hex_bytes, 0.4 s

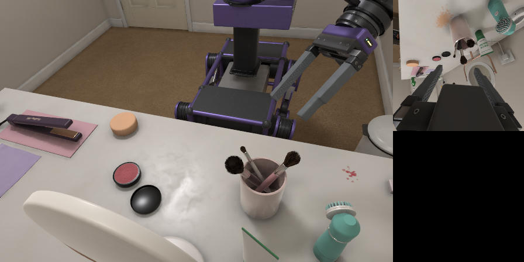R 129 293 329, -68 62 -38, 24 -30 -92, 80. Camera 512, -8 72 69, 99 11 0

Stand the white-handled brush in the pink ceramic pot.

7F380B7E480281D800000
